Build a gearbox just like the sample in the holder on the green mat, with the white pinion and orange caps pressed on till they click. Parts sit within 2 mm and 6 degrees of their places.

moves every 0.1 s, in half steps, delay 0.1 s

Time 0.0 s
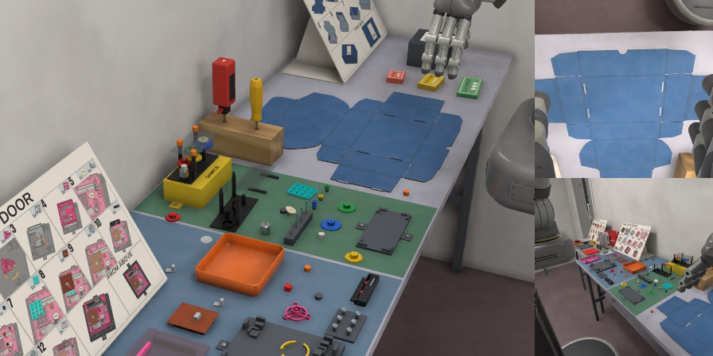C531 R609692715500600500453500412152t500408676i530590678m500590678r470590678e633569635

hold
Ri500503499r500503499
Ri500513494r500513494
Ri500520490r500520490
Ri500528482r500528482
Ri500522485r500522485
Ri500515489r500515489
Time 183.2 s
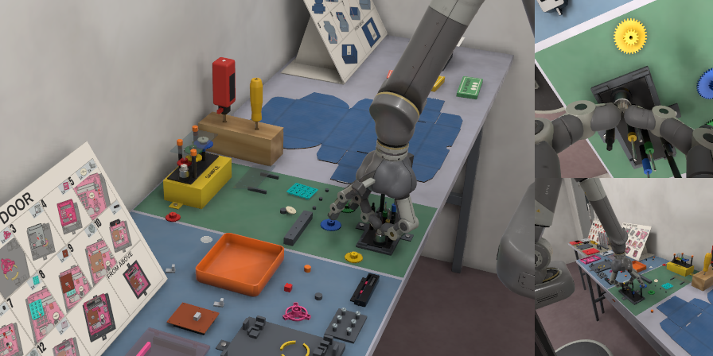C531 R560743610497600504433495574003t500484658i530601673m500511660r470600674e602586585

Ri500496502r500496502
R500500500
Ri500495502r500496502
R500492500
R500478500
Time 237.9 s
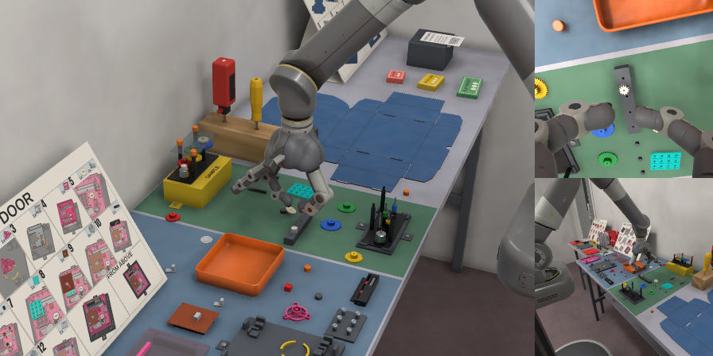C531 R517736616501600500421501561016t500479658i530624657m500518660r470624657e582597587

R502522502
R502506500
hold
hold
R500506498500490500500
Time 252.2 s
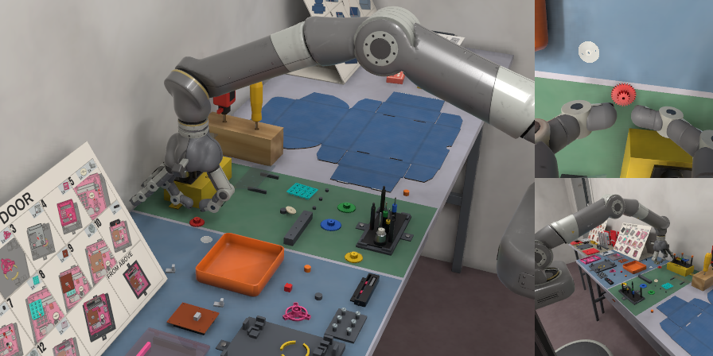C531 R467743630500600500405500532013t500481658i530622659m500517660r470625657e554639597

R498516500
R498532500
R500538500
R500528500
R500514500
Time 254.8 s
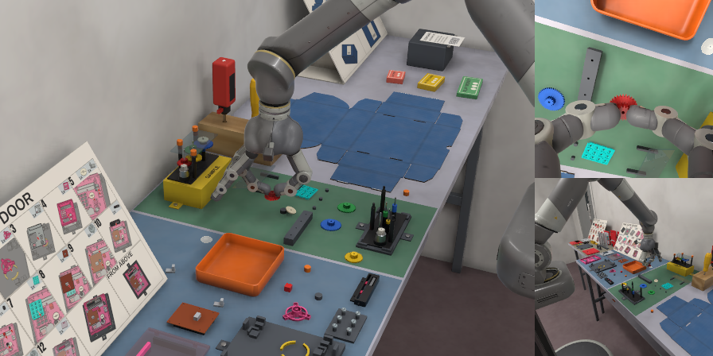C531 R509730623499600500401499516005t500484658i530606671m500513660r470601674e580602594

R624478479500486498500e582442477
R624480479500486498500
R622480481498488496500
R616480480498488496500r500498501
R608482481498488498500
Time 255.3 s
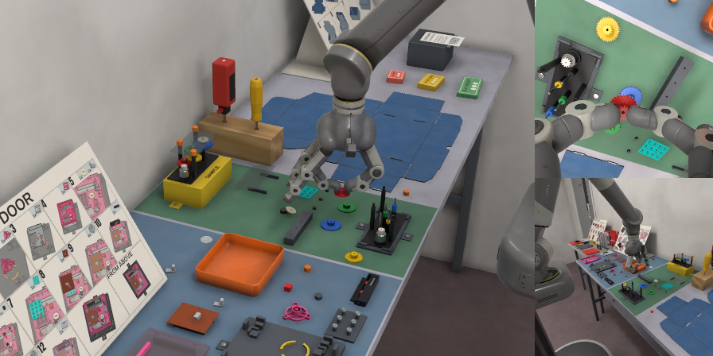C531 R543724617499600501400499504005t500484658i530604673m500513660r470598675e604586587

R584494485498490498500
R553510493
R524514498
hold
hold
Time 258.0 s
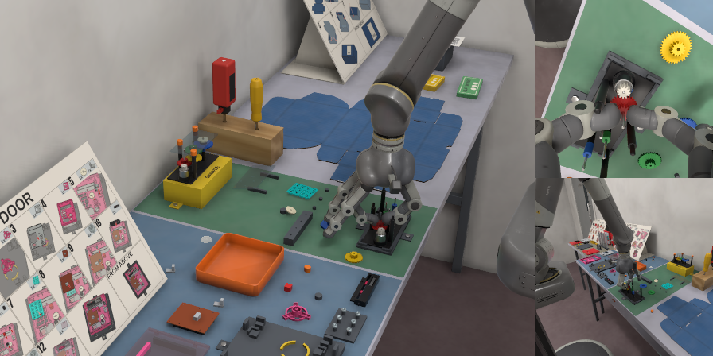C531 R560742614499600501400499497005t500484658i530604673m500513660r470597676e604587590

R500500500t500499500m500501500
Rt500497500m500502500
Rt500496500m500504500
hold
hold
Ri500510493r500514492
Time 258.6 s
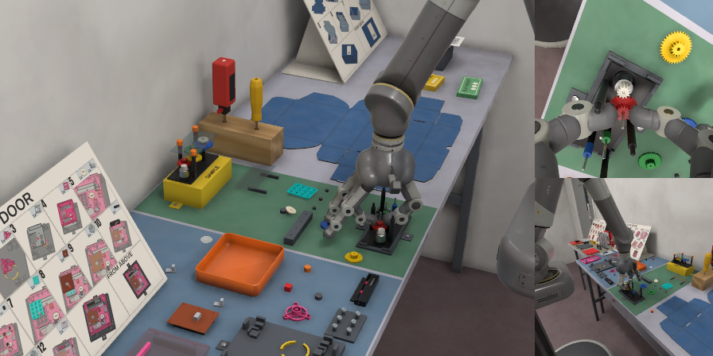C531 R560742614499600501400499497011t500481658i530604673m500516660r470597676e604587590

Ri500515489r500517490
Ri500515489r500516490
Ri500512490r500515489
Ri500508494r500512491
Rt500501500r500509493
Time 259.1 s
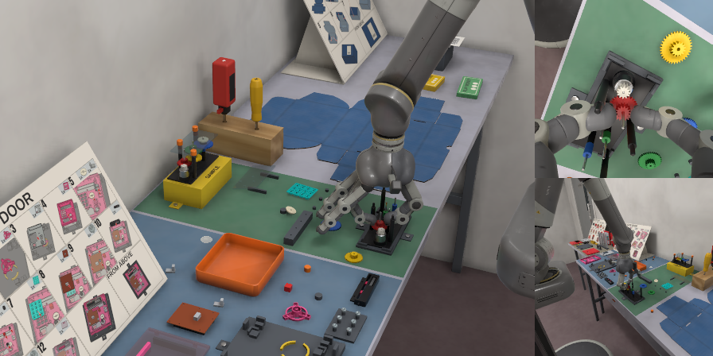C531 R560742614499600501400499497013t500480658i530619662m500517660r470614665e604587590

R500496500t500500501i500503498m500501500r500505496
R500480500t500500501i500501499r500502498
R498460498t500499500
R489446487500498500500t500500499
R476444474498496500500i500503497r500503497
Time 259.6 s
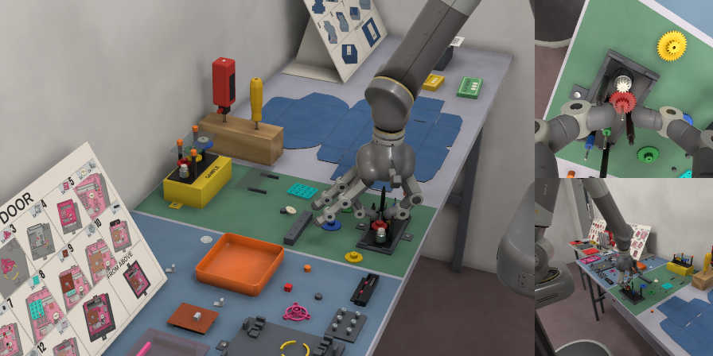C531 R559737614499600501400499497014t500480658i530623659m500518660r470623659e607585588

R454472452498492498500
R439510436498488496500
R449542443498490496500
R467556463500494500500
R487552485
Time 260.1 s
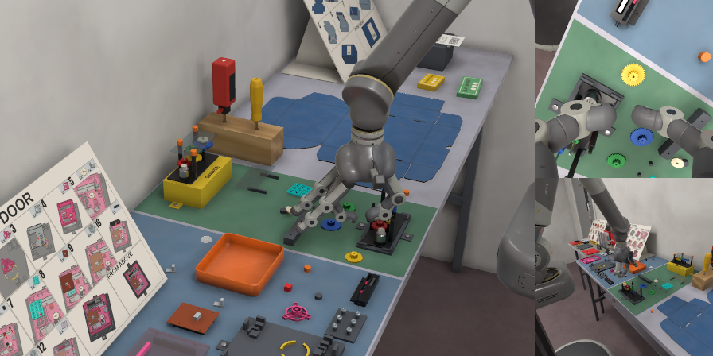C531 R548734602501600500401501490014t500480657i530622659m500518660r470622659e603585583

R496540496
R500522500
hold
R502500500500500500500
hold
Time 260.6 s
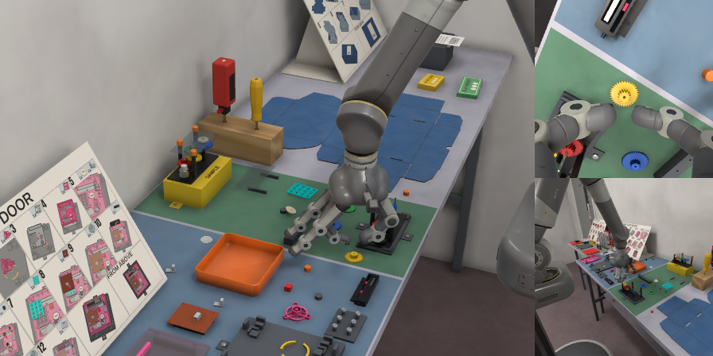C531 R546743599500600500401500489014t500480657i530622659m500518660r470622659e595589586

R500504500
R498516498
R498532498
R498534498
R500528500
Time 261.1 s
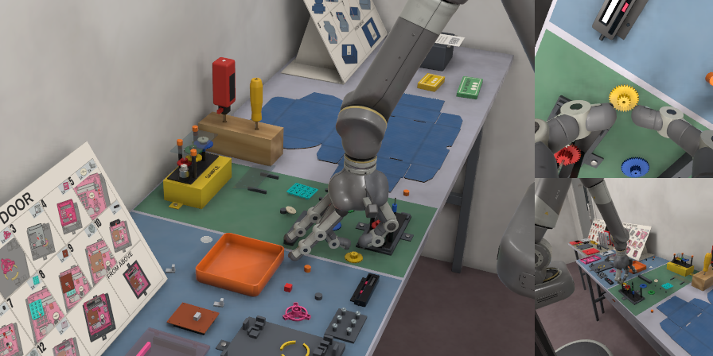C531 R546747599500600500401500489014t500480657i530622659m500518660r470622659e592591588

R500514500
hold
hold
hold
Rt500505501i500503497m500495500r500503498
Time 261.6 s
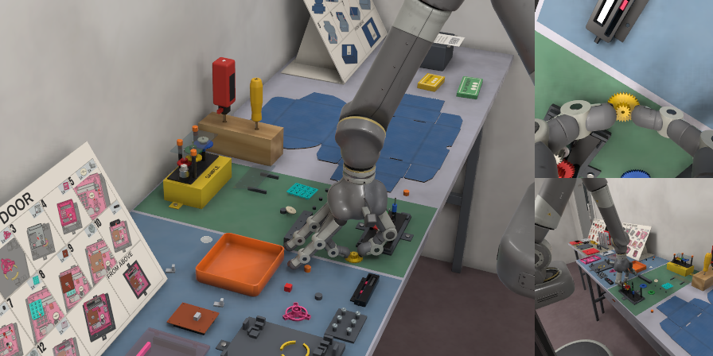C531 R546751599500600500401500489014t500480657i530622659m500518660r470622659e589593589

hold
Rm500495500
Rt500504500i500503497m500495500
Rt500500498m500497498r500500501
Rt500502498i500500499m500495497r500495504
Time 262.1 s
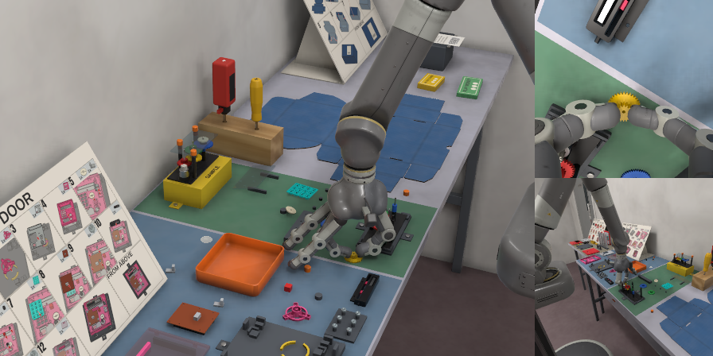C531 R546750599500600500401500489006t500484659i530621660m500514661r470624657e589593589

R502490500i500498502r500493506
R502468502t500503499i500497502m500495498
R507444509i500498502r500498502
R520424520t500504498i500497502m500495498r500499501
R537418537t500505497i500498502m500494497r500498501
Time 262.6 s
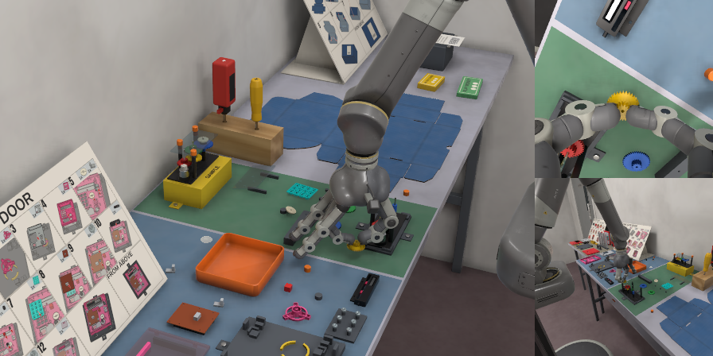C531 R548739601500600500401500489005t500484658i530614666m500512660r470615665e600587585

R554424553498502500500i500497502m500493496r500496503
R559434561i500498502r500496503
R557444561500502498500i500497502r500494504
R548464548500502498500i500497502r500496502
R533490531
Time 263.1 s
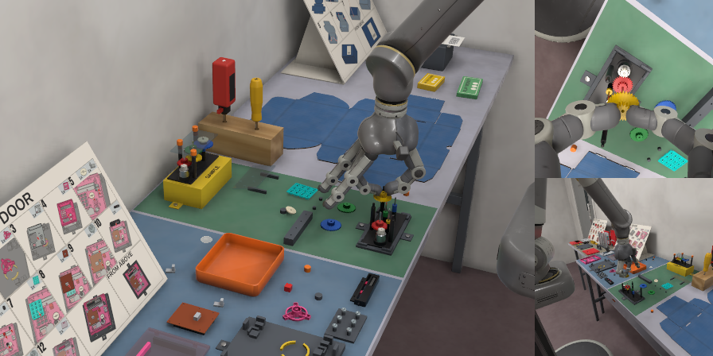C531 R561723615499600500401499490005t500484658i530609670m500512660r470609670e616580580

R518506520500502498500r500497502
Rr500494504
hold
Rr500498501
hold
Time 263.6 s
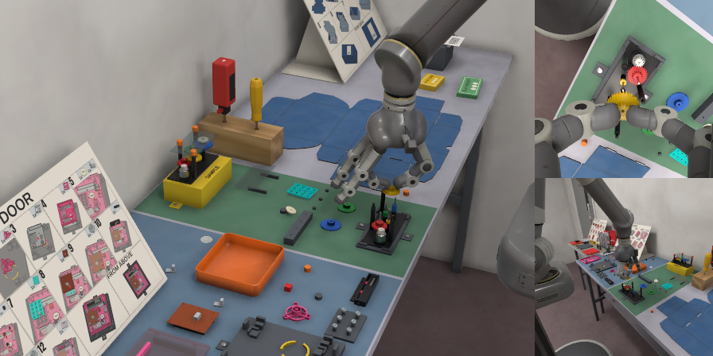C531 R564723618500600500400500491005t500484658i530605672m500512660r470602674e618580580

hold
R500524498r500499500
R502548496
R502548500500500502500r500497501
R500534502r500496502
R500520502
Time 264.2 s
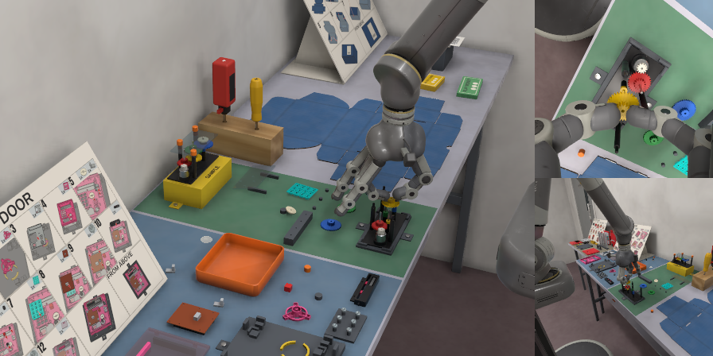C531 R564731618500600500400500491005t500484658i530605672m500512660r470601674e614582585

R500514502m500493497r500496502
hold
hold
hold
Rr500498500
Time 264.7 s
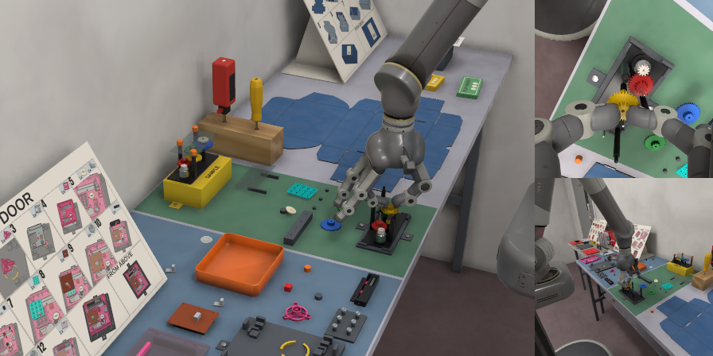C531 R565734618499600500400499491004t500484658i530605672m500512660r470597676e612583587

R500502500
R500512500
R498526500
R500530498
R500526500
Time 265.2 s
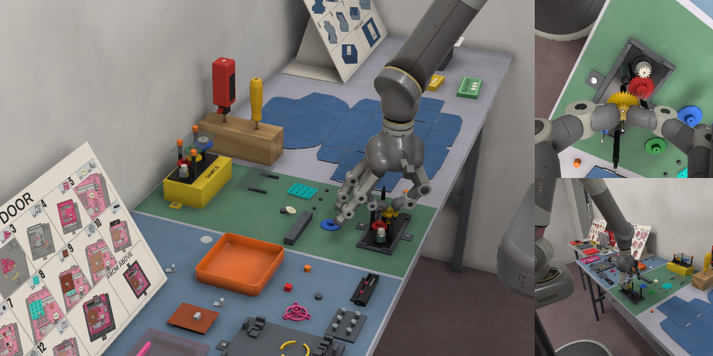C531 R564737618499600500400499491004t500484658i530605672m500512660r470594676e610585589

R502516500
hold
hold
hold
Rt500504498m500494497
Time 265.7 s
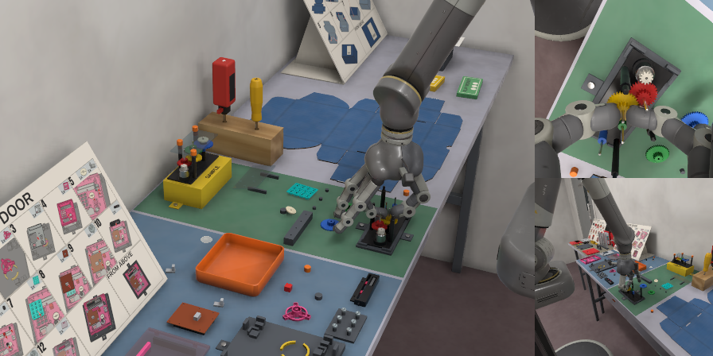C531 R564740618499600500400499491005t500484658i530605672m500512660r470595676e607586591

Rt500502499i500501499m500497499
R500500500t500499500i500501500m500501500
Rt500498500m500502500
Rt500496500i500502499m500504500
hold
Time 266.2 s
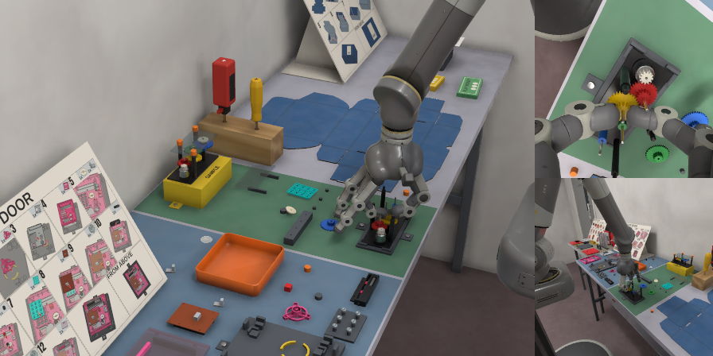C531 R564740618499600500400499491006t500483658i530604672m500513660r470595676e607586591

Rt500498500i500510493m500503500r500514493
Ri500514490r500520489
Rr500517490
Ri500509492r500515490
Ri500507494r500512491
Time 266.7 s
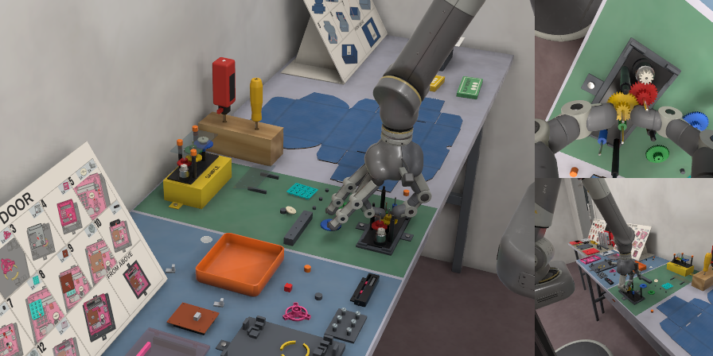C531 R564740618499600500400499491012t500481658i530618663m500517660r470612666e607586591

Ri500506495
Rr500506495
R500498500m500501500
R500480500500502500500
R498456502500504500500r500501499
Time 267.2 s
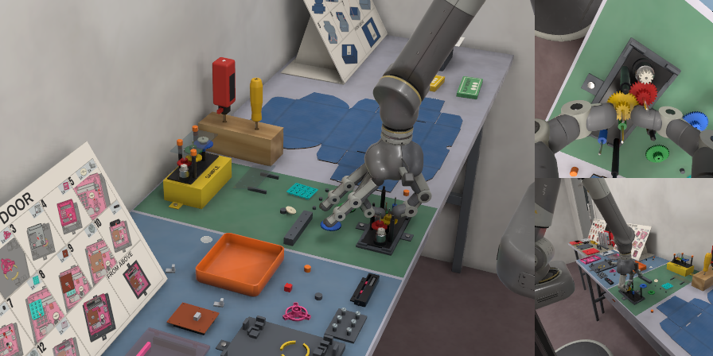C531 R564740618499600500400499491013t500481658i530625657m500517660r470624658e607586591

R489446515500524500500
R479450532500550500500
R470476546498568500500
R468504549498574498500
R468518549500576498500
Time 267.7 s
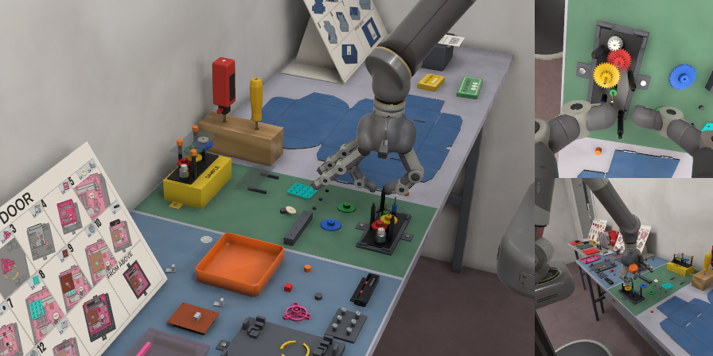C531 R559729626499600500405499532013t500481658i530625657m500518660r470624657e611583587

R468518549500578500500
R468518549500578500500
R468518549502576500500
R470522546502572500500
R472524542502566500500
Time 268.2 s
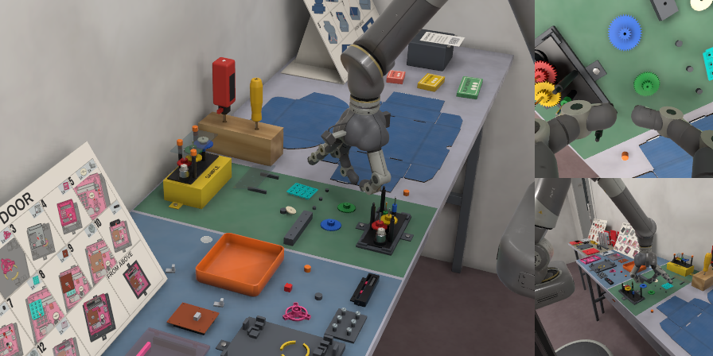C531 R550735639500600500452501588013t500481658i530625657m500518660r470624657e598591594

R481532530502546502500
R491542515502524502500
R498530504
R498512500
hold
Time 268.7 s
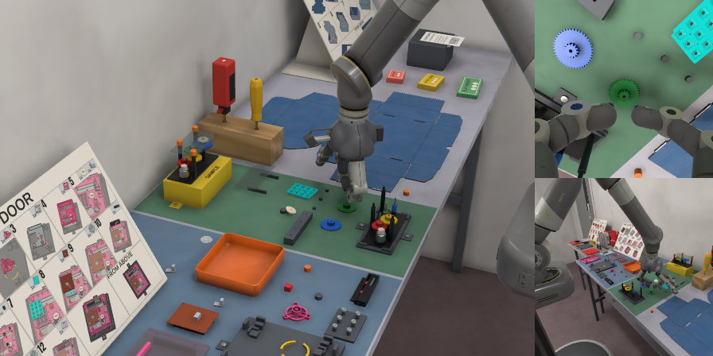C531 R547743645500600500480500598013t500481658i530625657m500518660r470624657e589598598

R502500500500500500500
hold
R500500500
R498514500
R496530500
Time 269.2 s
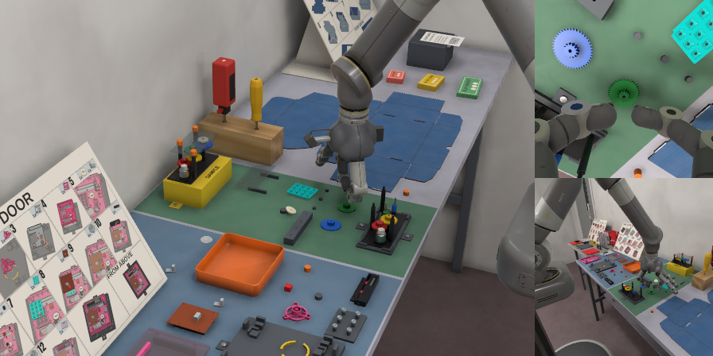C531 R547743645500600500480500598013t500481658i530625657m500518660r470624657e589598598

R498534502
R500528502
R500516500
R500506500
hold
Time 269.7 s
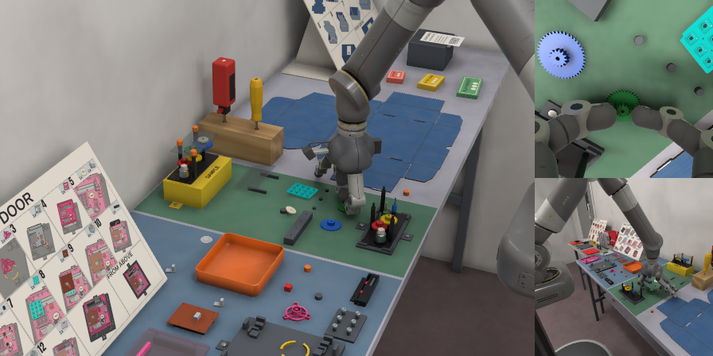C531 R546750645500600500480500598013t500481658i530625657m500518660r470624657e586602601

hold
Rt500503500m500498500
Rt500505500m500495500
hold
Rt500504500m500495500
Rt500499500m500499500
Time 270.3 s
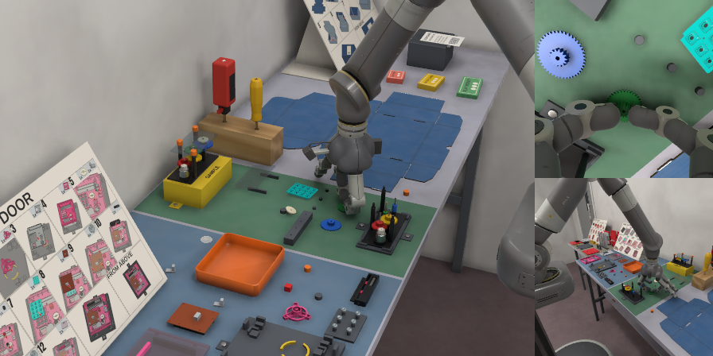C531 R546750645500600500480500598006t500484658i530625657m500514660r470624657e586602601

Rt500500499i500499501m500497498r500499501
R500500500t500501498i500496503m500495497r500494505
R502482496500496500500i500494505r500493506
R507456493500490500500t500503499i500494505r500492506
R520436478500470500500i500492506m500496498r500492506
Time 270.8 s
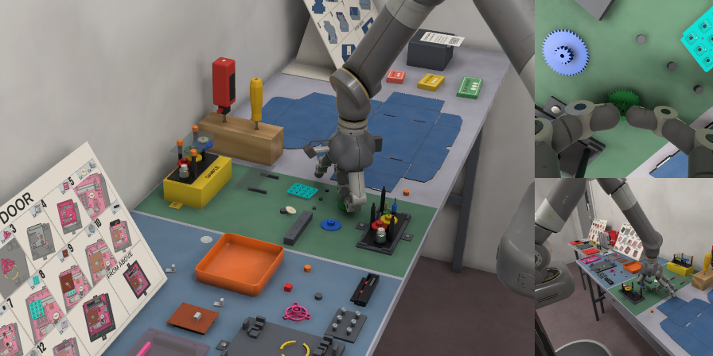C531 R547748645500600500478500598005t500484657i530620661m500512659r470619661e587601601

R534430459500446500500t500504498i500492506m500495498r500492506
R543428448500432500500t500505498i500492506m500494498r500492505
R549428442498426498500t500505497i500492505m500493497r500492505
R547432444498428498500i500492505r500492505
R543438450498432498500t500505497i500493504r500492505
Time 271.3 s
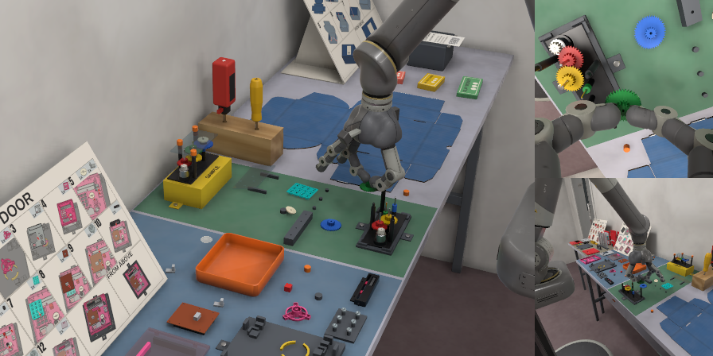C531 R557728632499600501429499571005t500485658i530609669m500512660r470608669e604586589

R533462463498448498500i500492504r500492505
R520490476498468498500i500493504r500492504
R509502489498484498500
R502502496i500494503r500496502
Ri500497501r500497501
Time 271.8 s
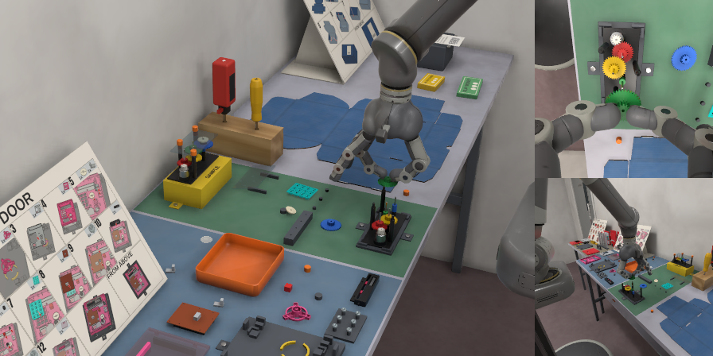C531 R564722625500600500409500542004t500485658i530599675m500512660r470597675e615581580

hold
Ri500498500
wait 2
R500516500
R500534498
R500544498
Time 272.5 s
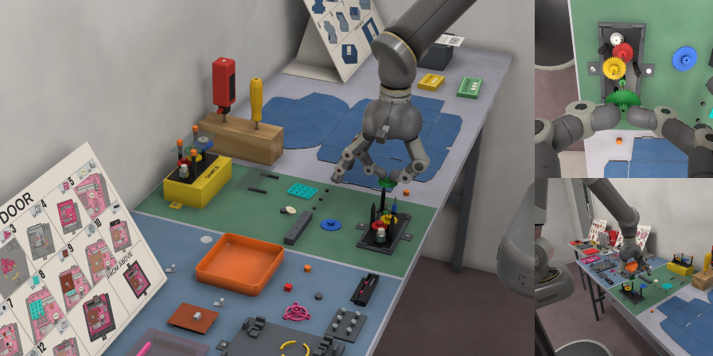C531 R564724625500600500409500542004t500485658i530594676m500512660r470594676e613582583

R500544498
R502532500500498500500
R502518502
R502512502500500500500
R502510502
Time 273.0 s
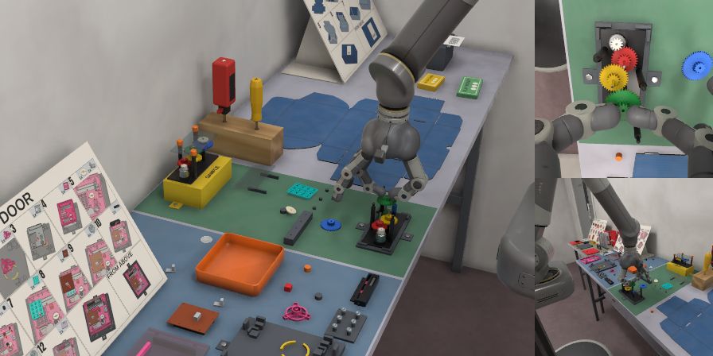C531 R564733625501600500409501541004t500485658i530594676m500512660r470594676e609584587

hold
hold
hold
hold
R500502500
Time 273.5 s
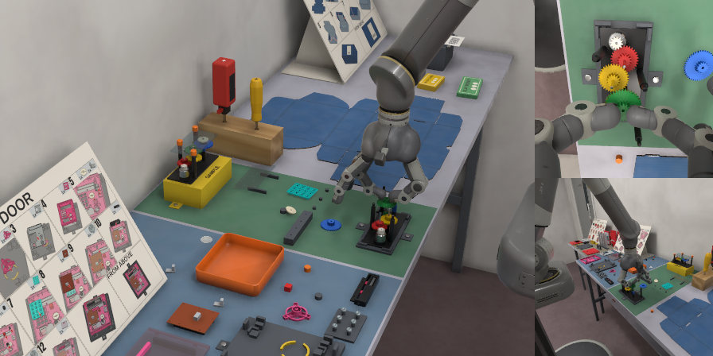C531 R564734625501600500409501542004t500485658i530594676m500512660r470594676e608585588

R500512500
R500524500
R500526500
R500518500
R500508500
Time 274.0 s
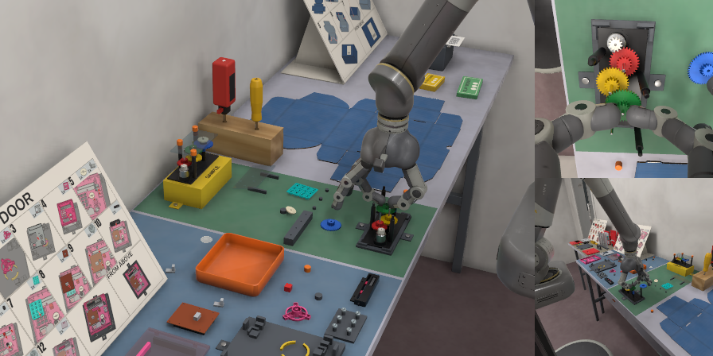C531 R564738625501600499409501542004t500485658i530594676m500512660r470594676e605586591

R500502500
hold
hold
hold
Rt500504498m500494498
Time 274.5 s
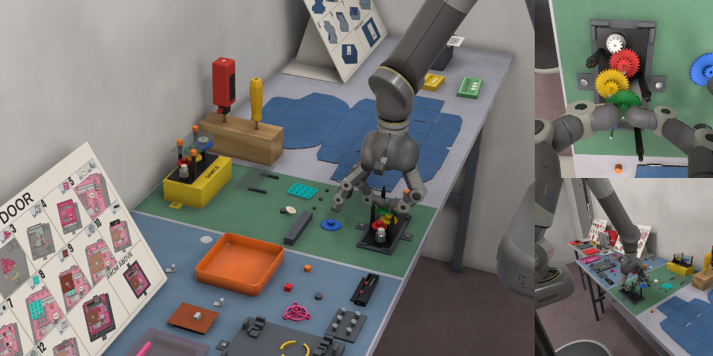C531 R564739625501600500409501541005t500484658i530594676m500512660r470594676e605587591

Rt500501499m500498499
Rt500499500m500501500
Rt500498500m500502500
R500500500t500496500m500504500
hold
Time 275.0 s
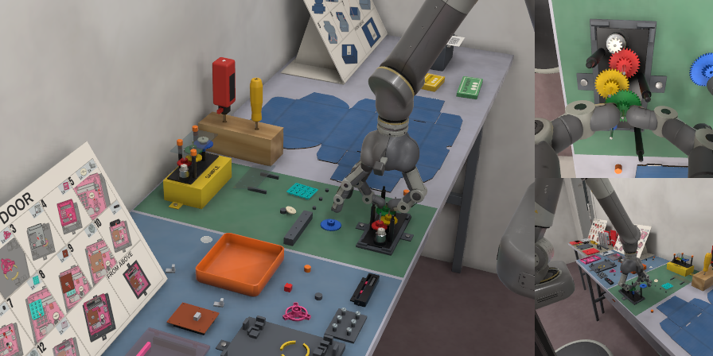C531 R564739625501600500409501541006t500484658i530594676m500513660r470594676e605587591

Rt500498500i500511495m500503500r500511494
Ri500517491r500520489
Ri500521488r500520489
Ri500519487r500515490
Rr500512491
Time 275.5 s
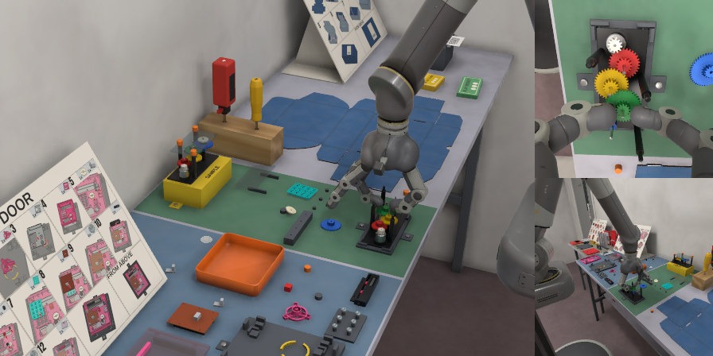C531 R564739625501600500409501541013t500481658i530609669m500517660r470611668e605587591

Ri500509493r500509492
Ri500505496r500507494
R500496500
R498476500500504500500i500501499
R494456499500510500500i500501499
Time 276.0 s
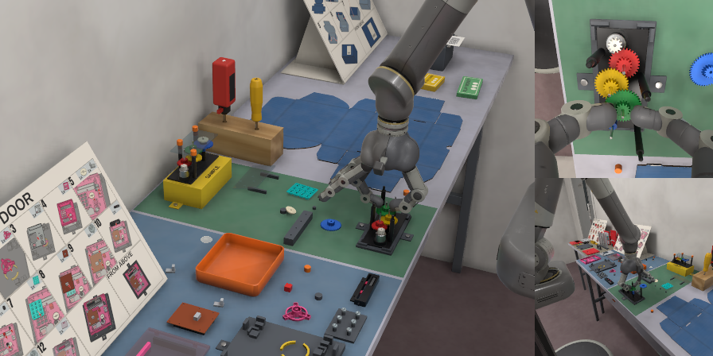C531 R564739625501600500409501542013t500481658i530624658m500517660r470623658e605587591

R482456502500530500500
R469468505500554500500
R461486507500568500500r500501500
R459500504500572500500
R457506504500572500500
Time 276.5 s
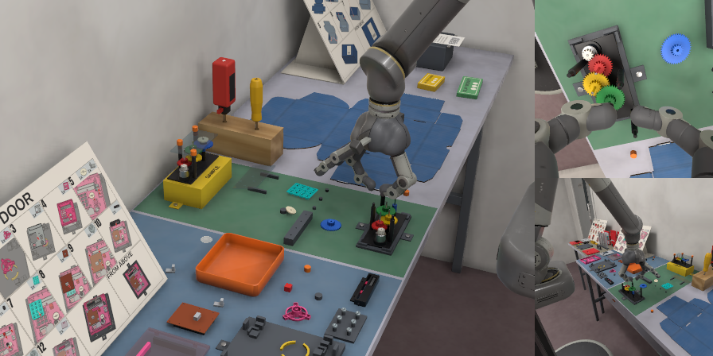C531 R558730626500600500431500572013t500481658i530625657m500517660r470624657e606585585

R457506506500574500500
R457506506500574500500
R457506504502574500500e470514499
R457506506502574500500e470514495
R459508506502572502500e465516491
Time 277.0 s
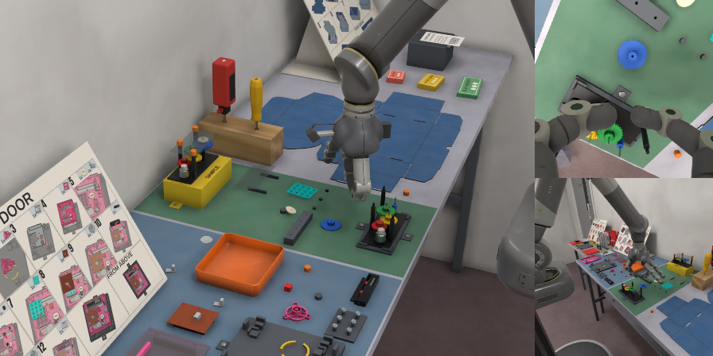C531 R546731627501600499495501600013t500481658i530625657m500517660r470625657e596589585

R463524505502564502500
R470542503502552500500
R482550502500532500500
R492544501500512502500
R502524500
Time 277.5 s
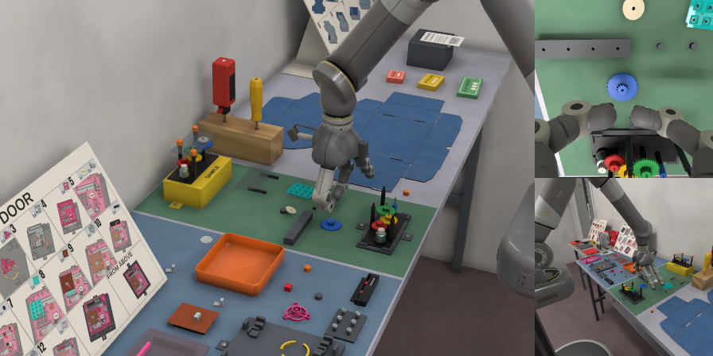C531 R537740628501600500547500588013t500481658i530625657m500517660r470625657e584595585

hold
R500500498
hold
R500502500
R498516500
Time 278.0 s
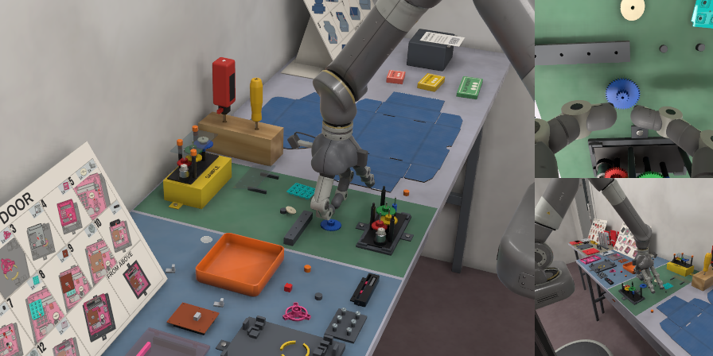C531 R537743628500600500548500588013t500481658i530625657m500517660r470625657e583597586

R498532500
R498536500
R500528500
R502514500
hold
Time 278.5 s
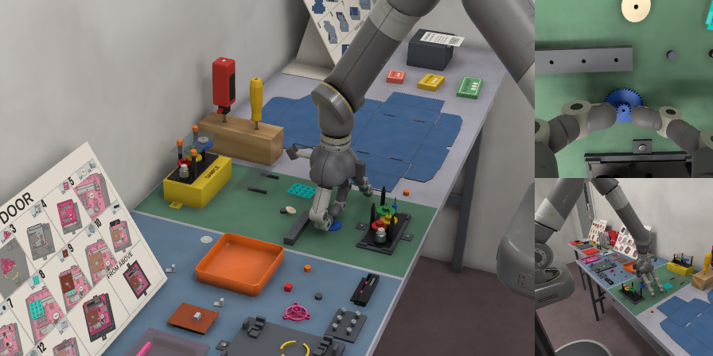C531 R537750628500600500548500588013t500481658i530625657m500517660r470625657e579601589

hold
Rt500504500m500496500
R500500500t500505500m500495500
hold
Rt500501500m500495500
Rt500500499i500499501m500498499
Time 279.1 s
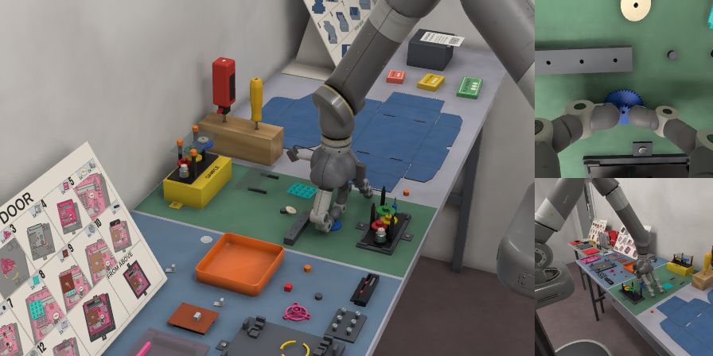C531 R537750628500600500548500588007t500484658i530625657m500514660r470625657e579601589

Rt500502498i500495505m500495497r500497503
R500498500i500493506r500494505
R500478500t500503499i500493506r500493506
R500454500t500504498i500494505m500495498r500494505
R502424500500502500500i500492506r500492506
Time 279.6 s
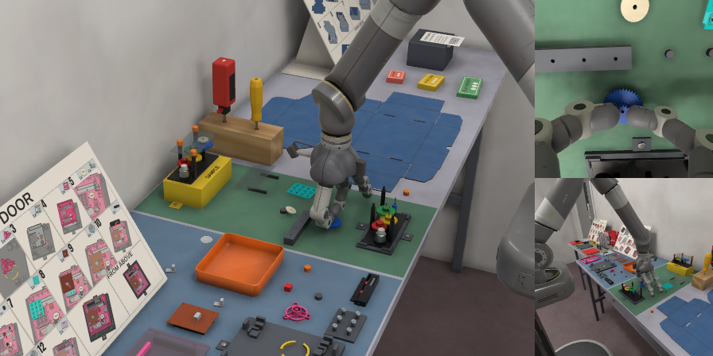C531 R537747628499600500548500588006t500484658i530618663m500513660r470619662e580600588

R506408499500508500500t500505498i500493505m500494497r500492506
R524414500500530498500i500494504m500493496r500492506
R544432502500554498500t500505497i500493504r500492505
R554454503500566500500i500493505m500492496
R558472501498570500500i500492505
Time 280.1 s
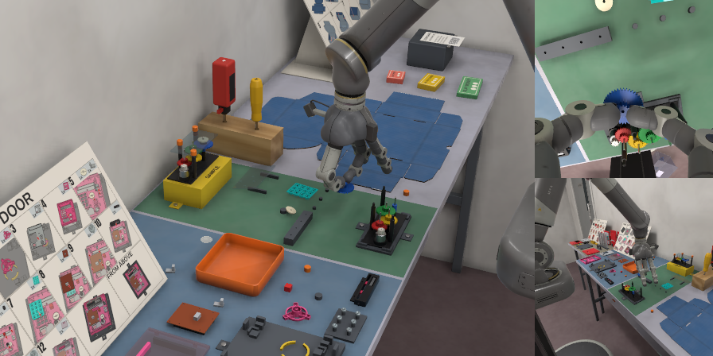C531 R544726628499600501571500570005t500484658i530608670m500513660r470608670e593589579

R558482501498572498500r500495503
R558484501500572498500i500499500r500494503
R560482501500572498500i500499500
R560480501500572498500i500498501r500496502
R554482501500566498500i500496502r500496502
